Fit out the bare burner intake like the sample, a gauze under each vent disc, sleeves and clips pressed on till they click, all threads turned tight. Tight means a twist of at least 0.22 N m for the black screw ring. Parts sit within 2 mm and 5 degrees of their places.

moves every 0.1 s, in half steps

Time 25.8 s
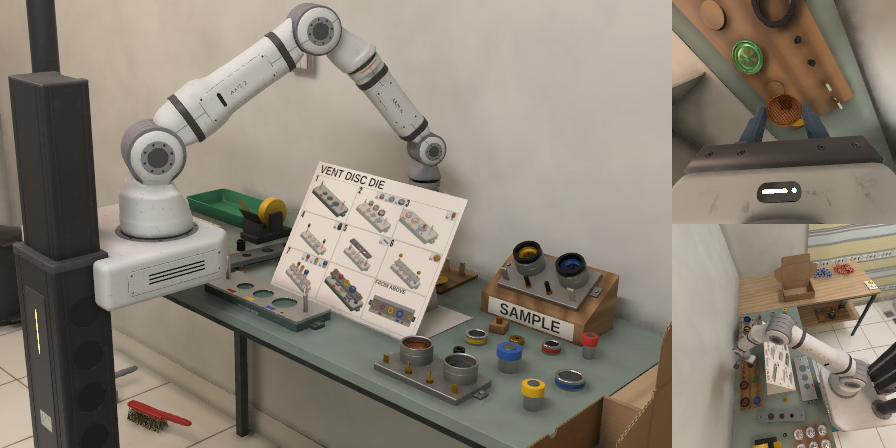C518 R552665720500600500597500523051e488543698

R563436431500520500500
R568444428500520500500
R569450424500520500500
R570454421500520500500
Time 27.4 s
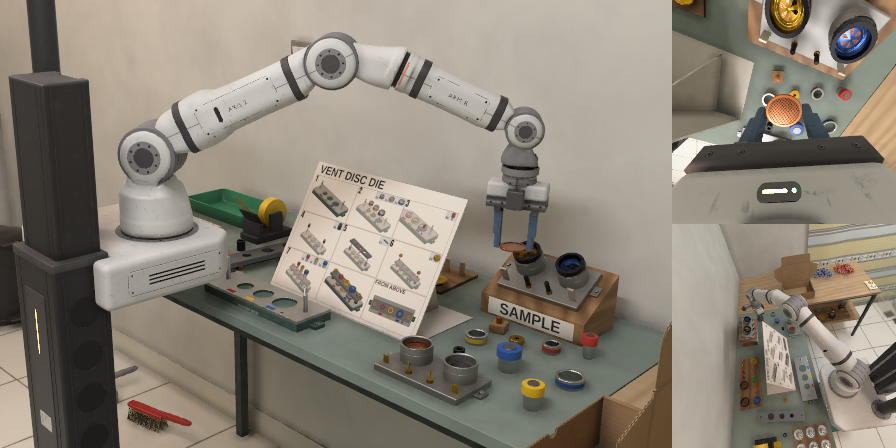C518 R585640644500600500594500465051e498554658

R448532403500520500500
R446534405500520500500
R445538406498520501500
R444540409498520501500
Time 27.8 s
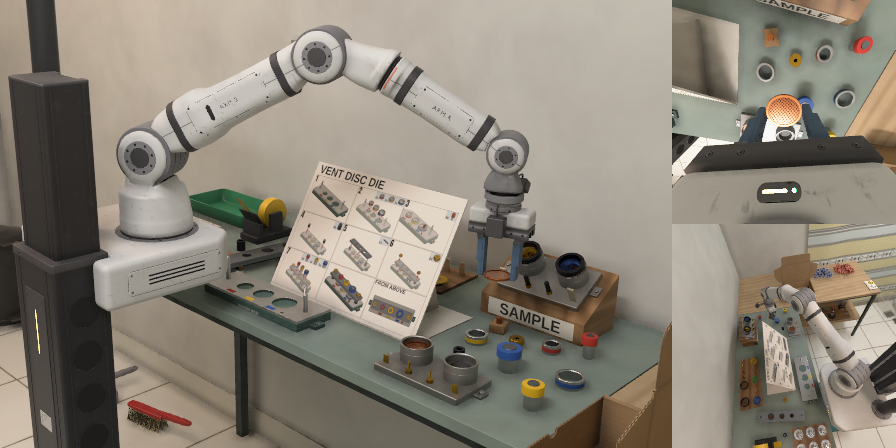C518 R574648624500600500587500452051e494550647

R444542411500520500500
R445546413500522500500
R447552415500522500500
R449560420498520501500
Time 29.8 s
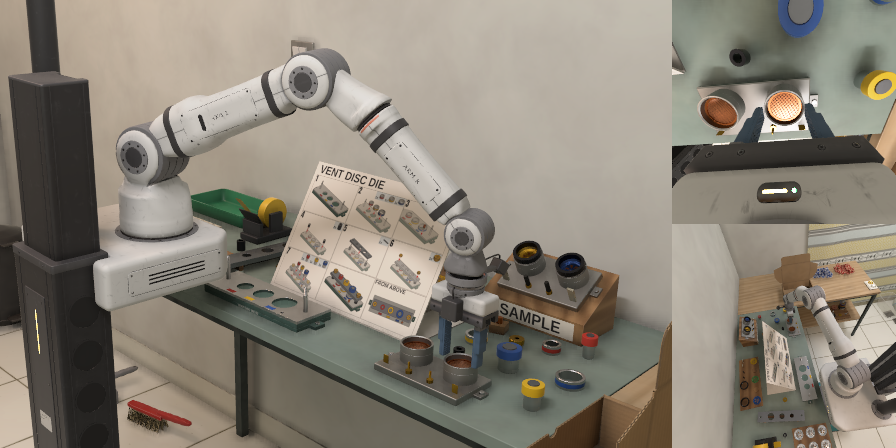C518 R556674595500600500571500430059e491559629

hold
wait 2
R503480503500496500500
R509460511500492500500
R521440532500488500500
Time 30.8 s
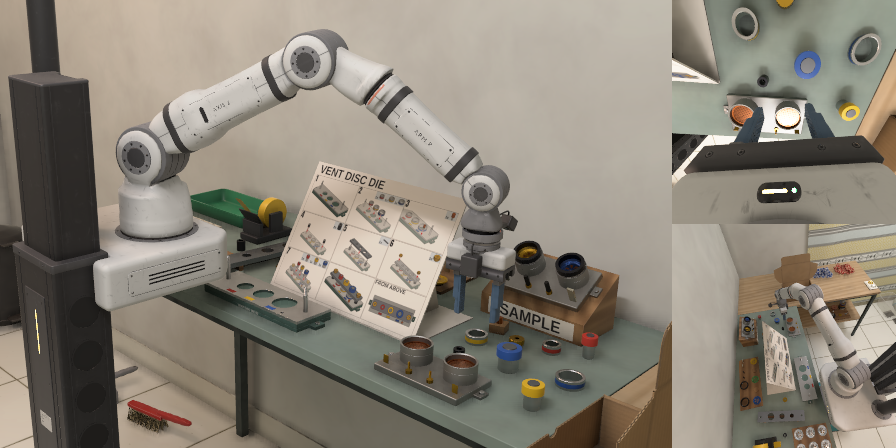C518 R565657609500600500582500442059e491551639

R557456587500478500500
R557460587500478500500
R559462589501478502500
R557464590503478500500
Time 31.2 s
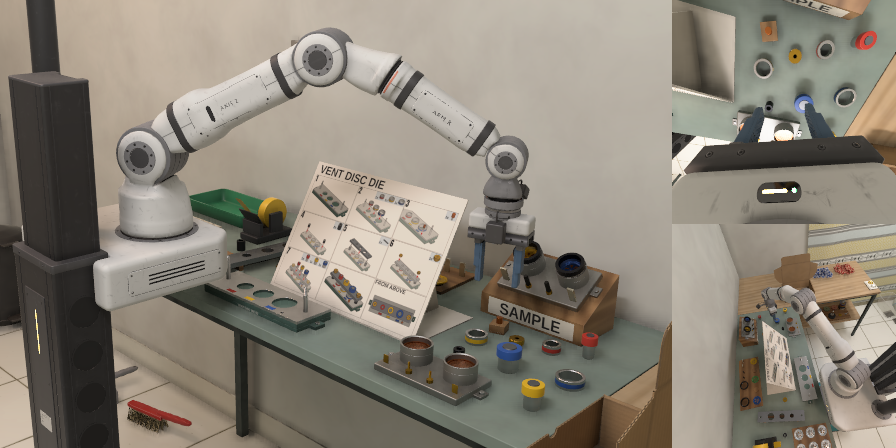C518 R577648627500600499590500456059e495552649

R557466590502478499500
R552468594500478500500
R545472597500478500500
R533478605500478500500
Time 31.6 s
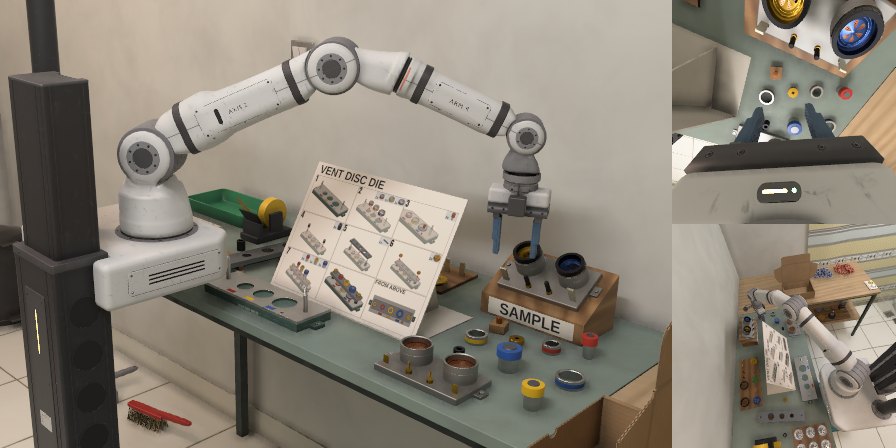C518 R587642647499600500596501471059e500557659

R521484606502478499500
R502494608502478499500
R487508608500478500500
R470518603500478500500
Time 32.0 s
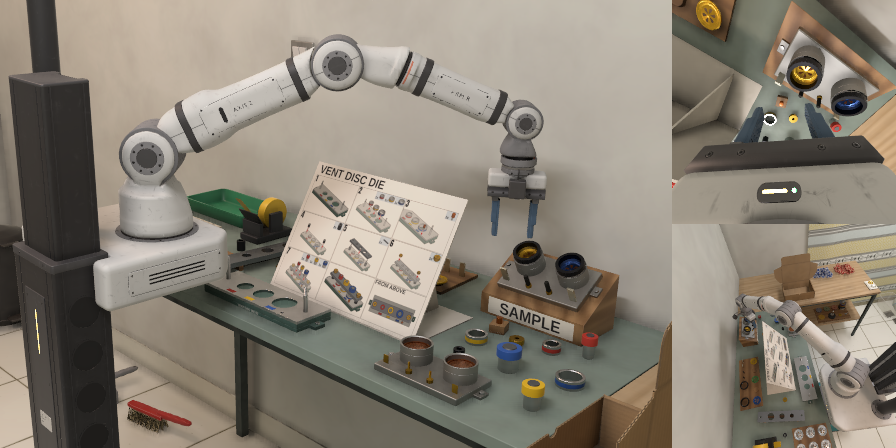C518 R589640669500600500599500486059e500556670

R457526599500478500500
R447534591502478499500
R444540586502478499500
R440546582500478500500
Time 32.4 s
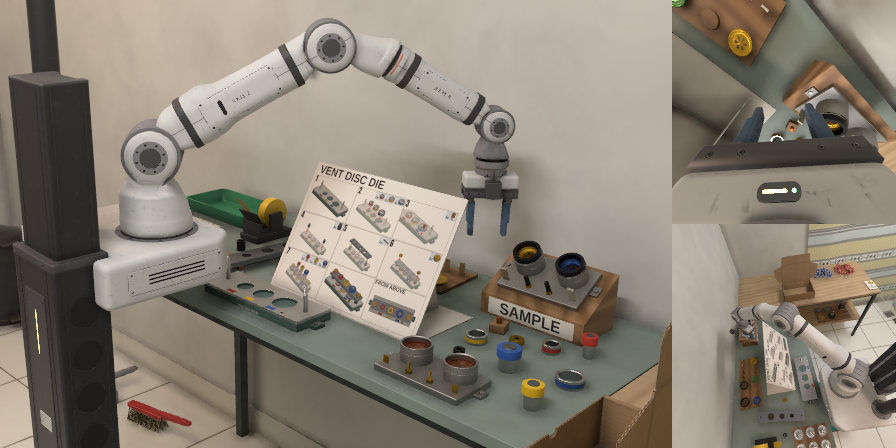C518 R579647689500600500600500502059e496549680

R437550579500478500500
R438558573501478502500
R439562567501478502500
R445572559500480500500
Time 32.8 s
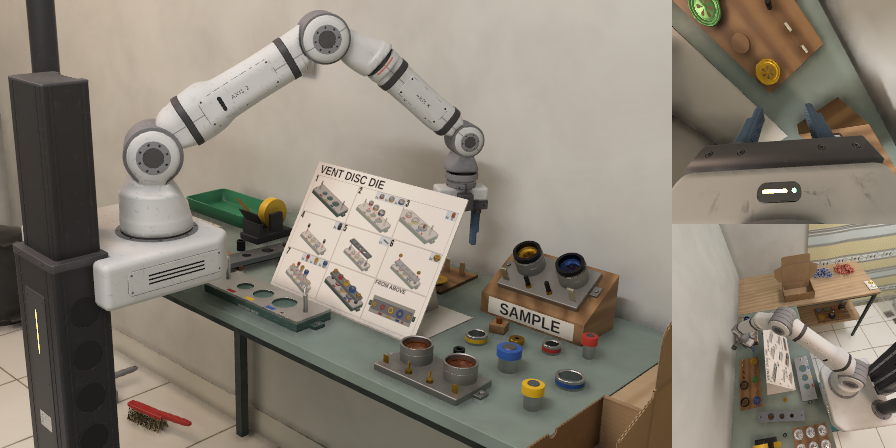C518 R566659704500600500598500518059e493547689

R452576552500480500500
R467568532500484500500
R484550515500488500500
R495528504
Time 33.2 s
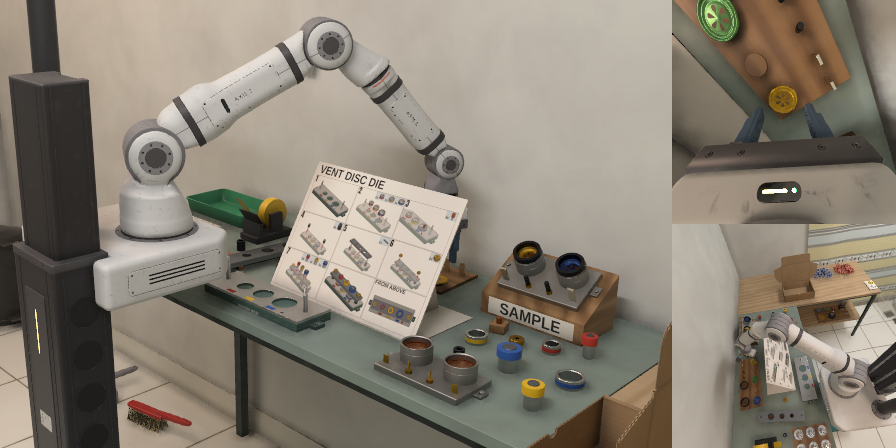C518 R559673712500600499596500530059e494551694

R498508501
hold
hold
R499516498
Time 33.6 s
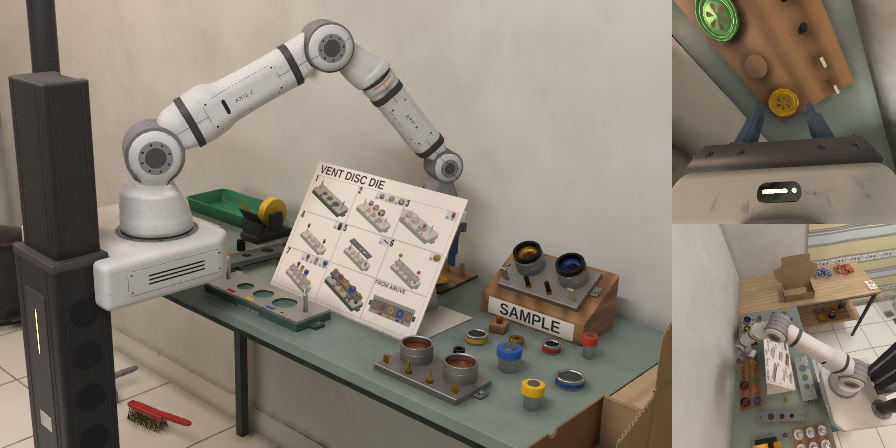C518 R559674712500600499595500530059e495552694

R499534498
R499540498
R500532500
R499520498
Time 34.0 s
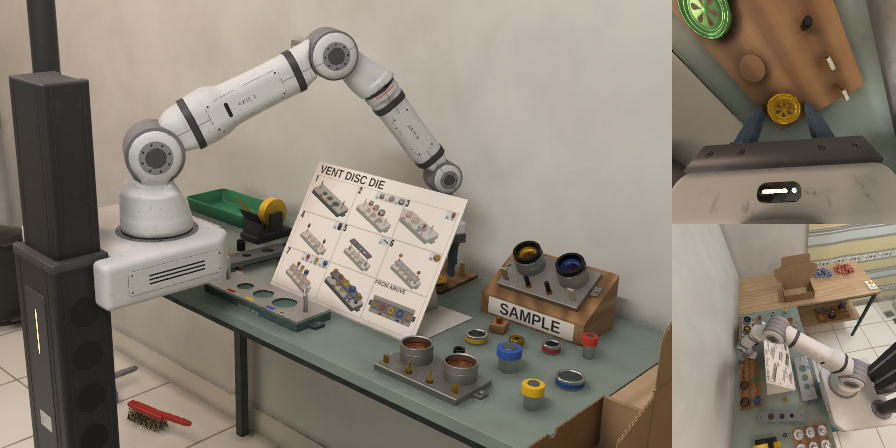C518 R559681712500600499595500530059e497556695

hold
hold
R500498500500500500488
hold
hold
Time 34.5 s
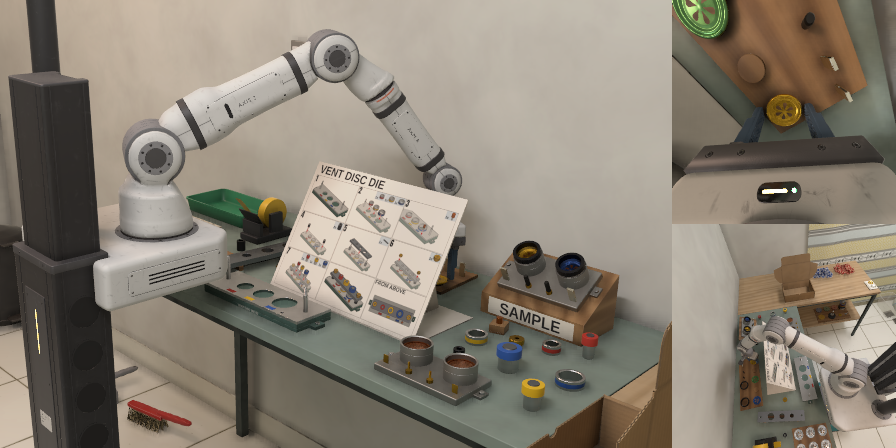C518 R559682712500600499595500530057e497557695

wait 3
R500500500500500500496
hold
hold
R500480500
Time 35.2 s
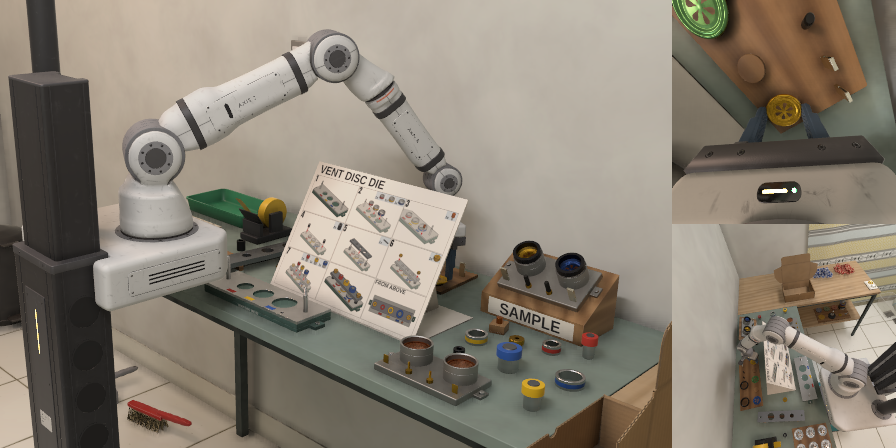C518 R559682712500600499595500530050e497557695

R502458499
R508428494500508500500
R516414485501516502500
R535408470500524500500
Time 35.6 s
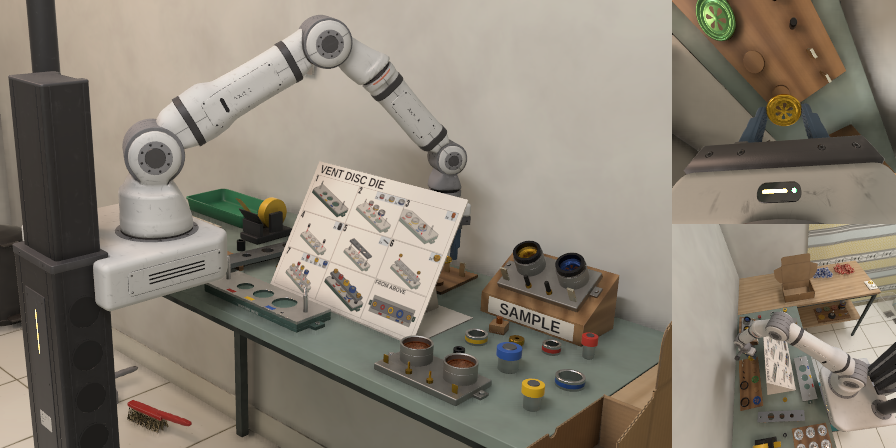C518 R561667710500600500597500523050e494549693

R548416454500528500500
R559424442500530500500
R561434436500528500500
R562442430500528500500
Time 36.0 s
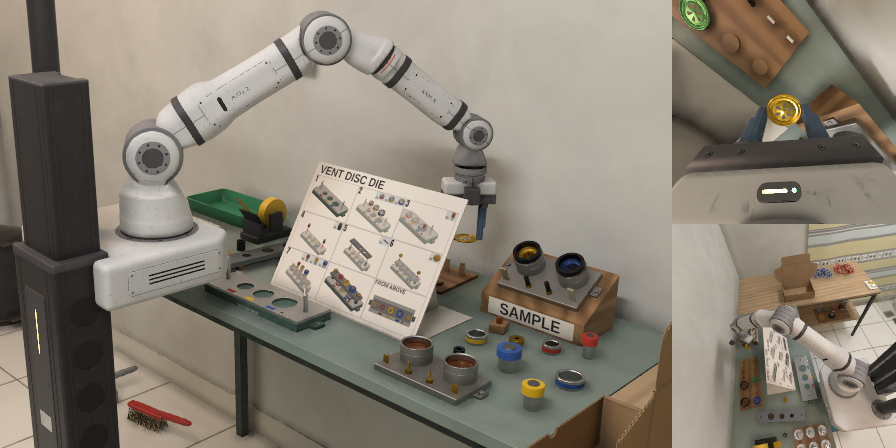C518 R573652698500600500600500503050e494547686

R562452424500530500500
R560460416500530500500
R557470408500530500500
R550480403499530498500
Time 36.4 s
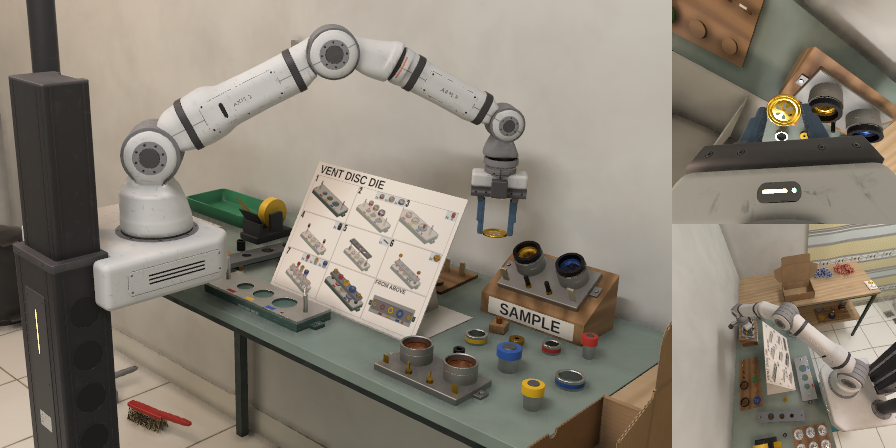C518 R585644680500600500598501481050e498552677

R542490399499528498500
R530498394500528500500
R516504392500530500500
R493510393500530500500
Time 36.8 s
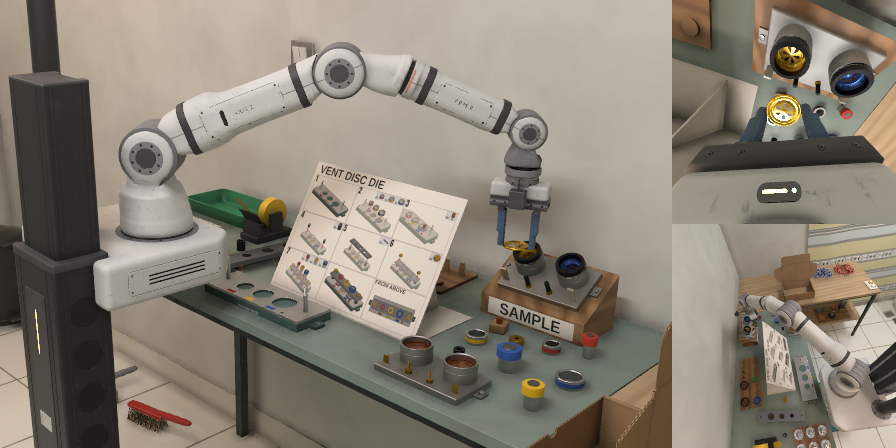C518 R591644658500600501592500461050e502560666

R471512397498530501500
R447514409498528501500
R430516420499528498500
R416518431499530498500
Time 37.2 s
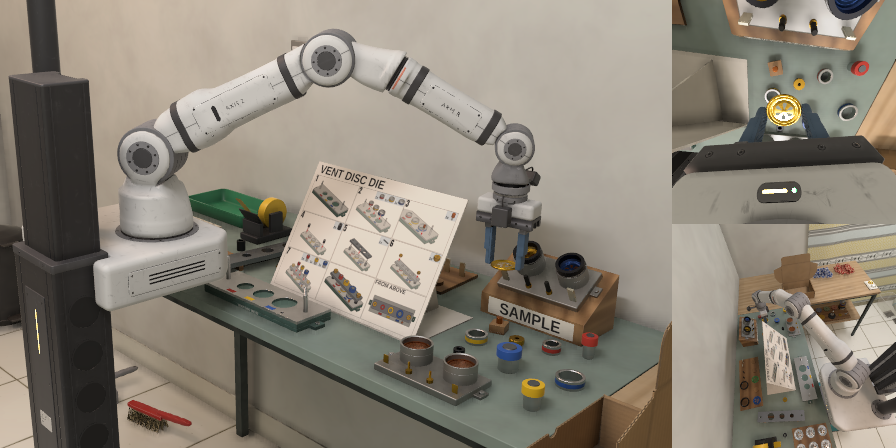C518 R579647639500600500582500442050e497553656

R410520436500530500500
R408526440500530503500
R408530443498528501500
R409532445498528501500
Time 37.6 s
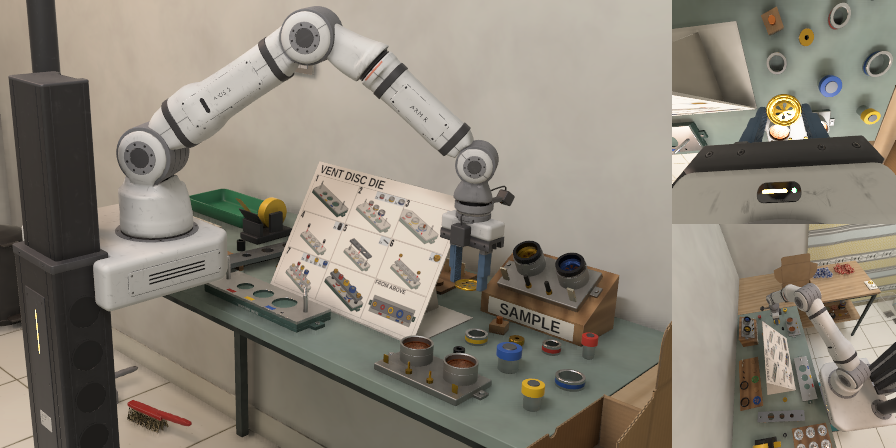C518 R560653627500600500568500427050e489542649

R412536445500530500500
R416546447501530502500
R420554449500528500500
R432562457498526501500
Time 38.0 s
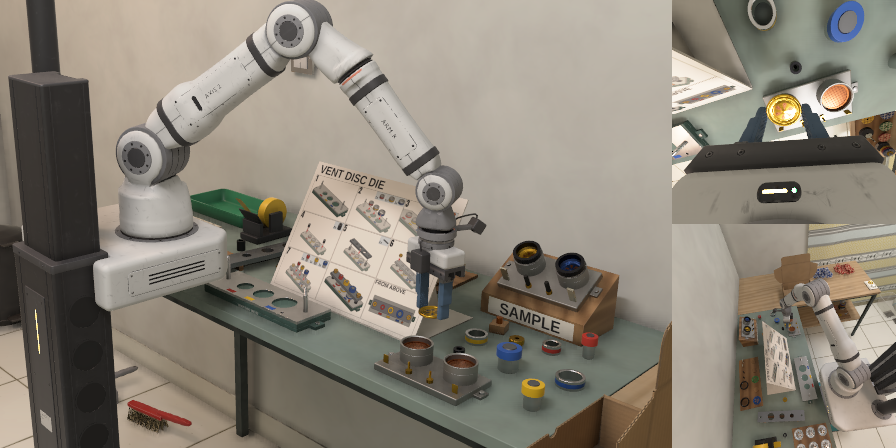C518 R543663616500600500551500414050e483539642

R448566467498524501500
R472558481500518500500
R489542493500510500500
R500520500
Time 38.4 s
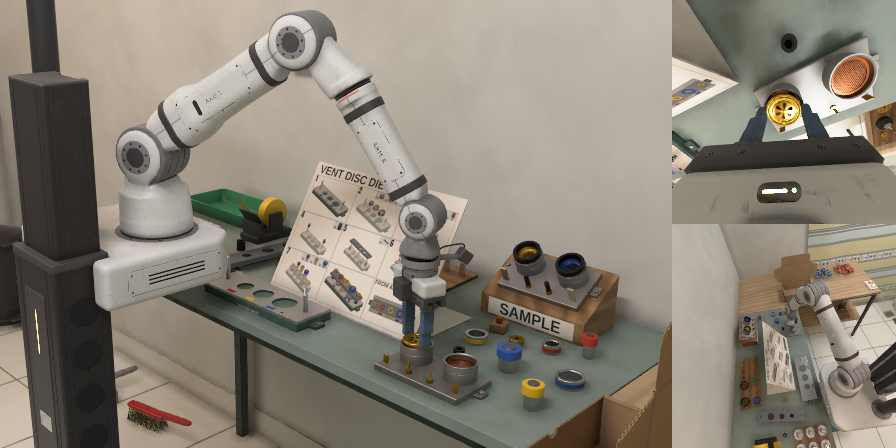C518 R538674613500600500541500409050e485543637

R501506502
hold
hold
hold
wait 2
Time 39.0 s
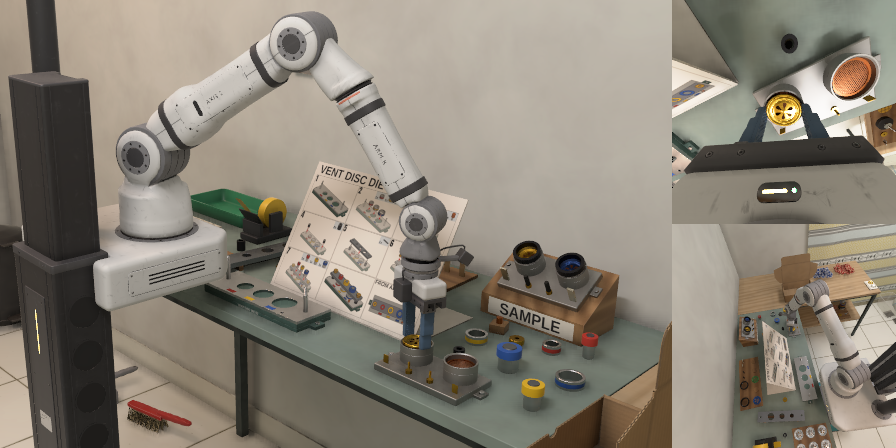C518 R538674613500600500542500409050e485544637

R502500499500500500510
R502500499500500500509
R500500500
hold
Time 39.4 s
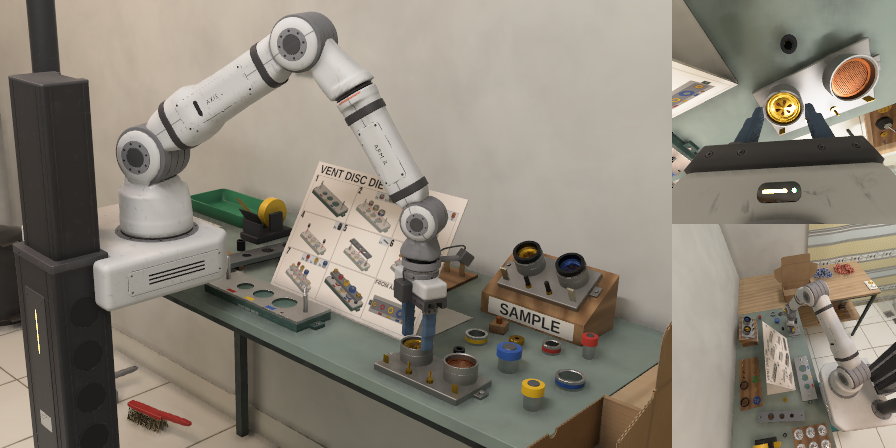C518 R538674613500600500542500409059e485544637

hold
hold
R498482510
R496464521
R494440543500502500500
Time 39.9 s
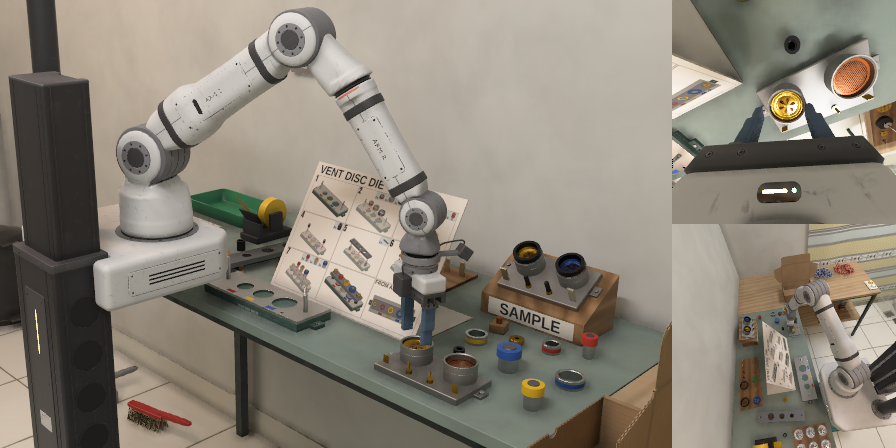C518 R538671615500600500541500409059e484541639

R489428563
R488420574500504500500
R486418578
R487420580500504500500
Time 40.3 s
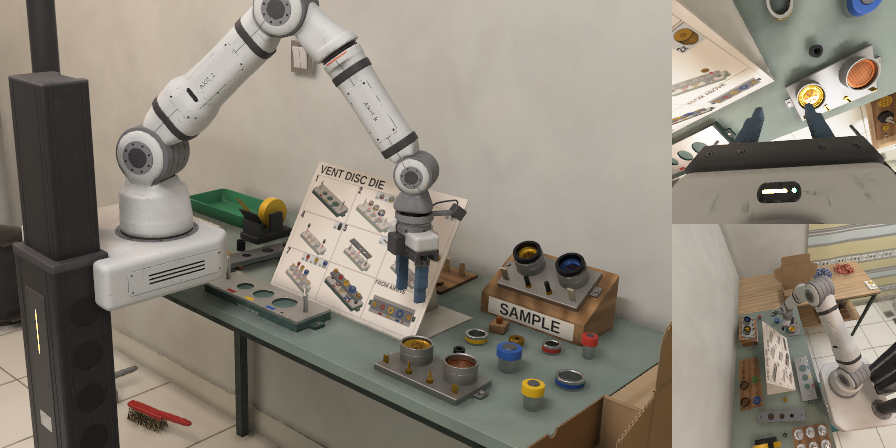C518 R536655629500600500540500408059e476529649

R487422582
R488424584501504502500
R488424584
R489426586501502502500
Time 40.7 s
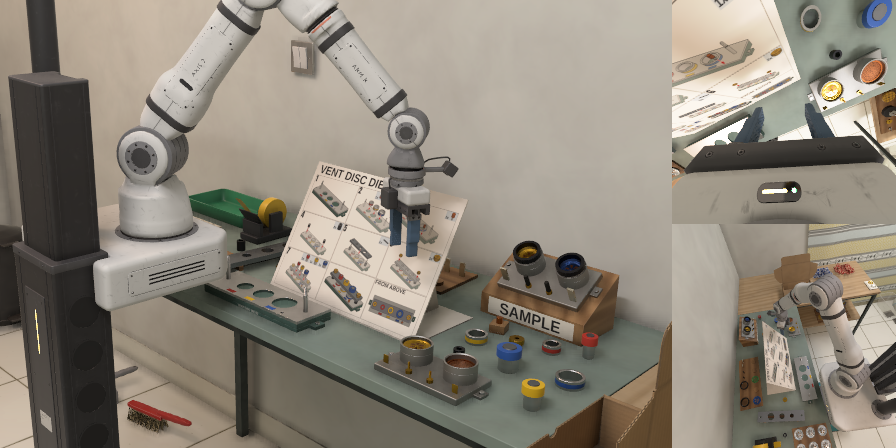C518 R533639646500600500537500407059e466518660

R489428588500502500500
R490430590500504500500
R490432590
R493434593501504502500
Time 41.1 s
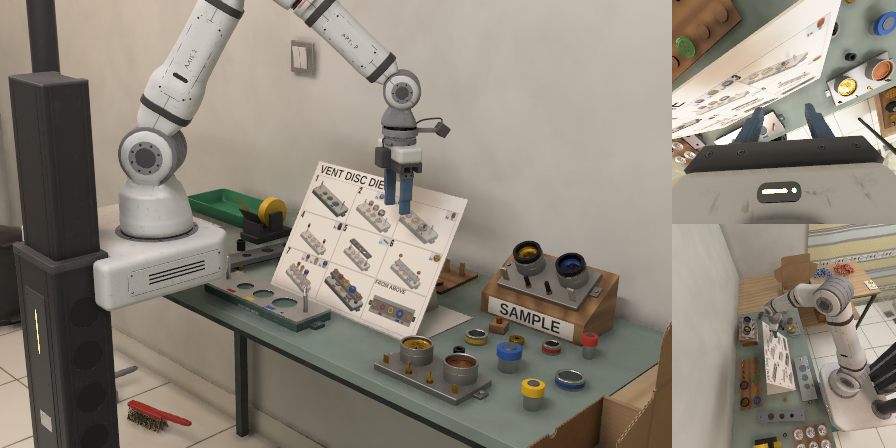C518 R531624665500600499535499406059e456512669

R494440595
R495448599
R496454603502502499500
R500464608502504499500
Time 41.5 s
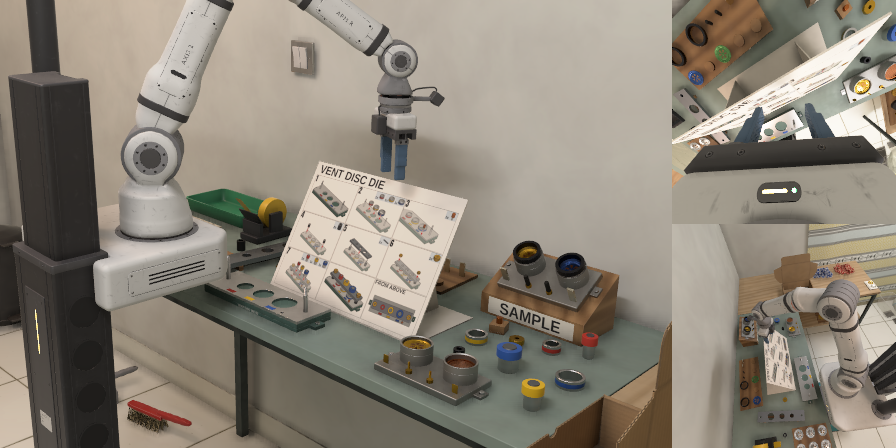C518 R529613685500600500534499406059e449509676

R499476611501504502500
R499494611501504502500
R499510611
R492526609500502500500
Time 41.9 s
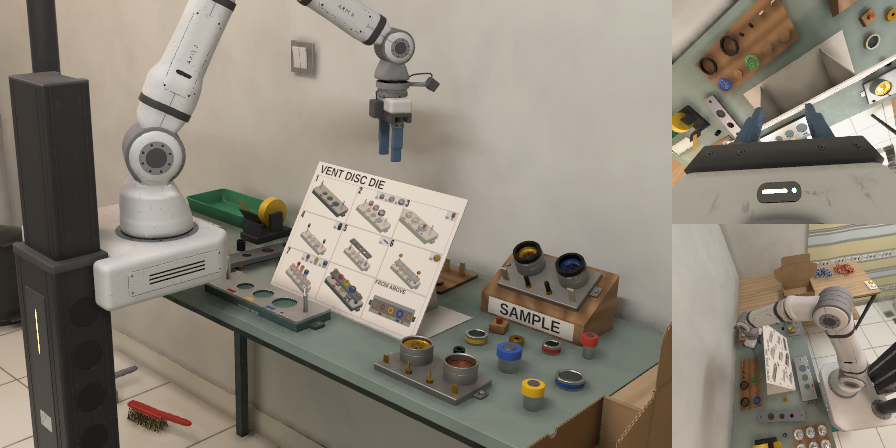C518 R529611708500600500531500405059e451510684

R490538606500504500500
R482550599
R476558594502504499500
R468564588
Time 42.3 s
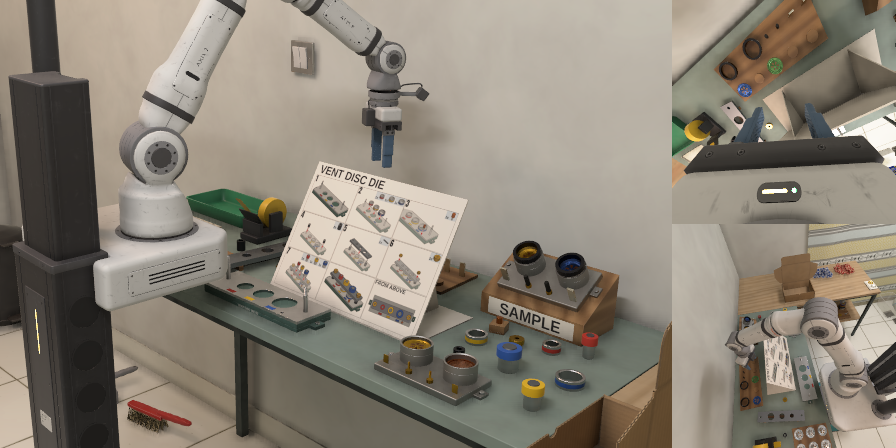C518 R526620729500600499529499404059e455514694

R463570581501502502500
R461574575501502502500
R461578570502504499500
R460584563502504499500
